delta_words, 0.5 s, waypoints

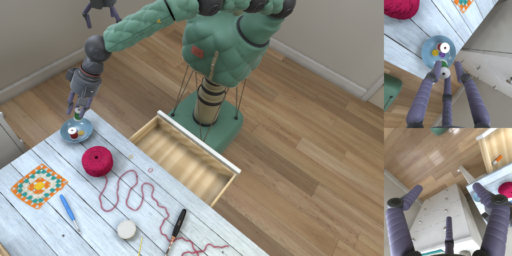R -217 570 807, 0 100 0, 78 0 -62, 102. L -296 739 560, -38 88 -28, -73 -47 -50, 32. Camera 956, 11 81 58, 99 -13 0

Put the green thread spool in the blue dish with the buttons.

R right 0 tipaway 0 open 1 L left 1 down 45 away 1 tipaway 0 close 13
